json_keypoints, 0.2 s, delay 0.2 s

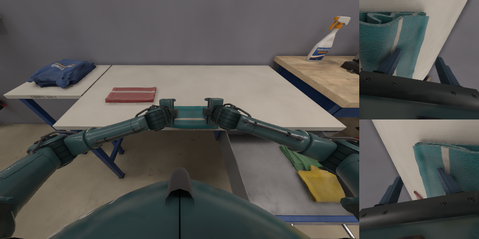R 554 -131 878, 85 11 -52, -53 2 -85, 75. L 550 31 876, 83 -21 -52, 53 0 85, 74. Base. Head 0 46. Camera 110 0 1256, 70 0 -72, 0 -100 0
{"right": {"points": [452.3, -143.9, 940.7, 578.7, -131.3, 918.2, 528.7, -129.7, 837.7]}, "left": {"points": [450.6, 56.5, 938.3, 575.1, 31.3, 916.3, 525.5, 31.0, 836.5]}, "base": [0.0, 0.0, 0.000], "head": [0.001, 0.798]}

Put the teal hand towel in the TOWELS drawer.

{"right": {"points": [427.9, -144.1, 941.0, 554.3, -131.6, 918.4, 504.0, -130.1, 837.8]}, "left": {"points": [424.9, 56.9, 938.3, 549.4, 31.8, 916.3, 499.5, 31.6, 836.3]}, "head": [-0.001, 0.798]}
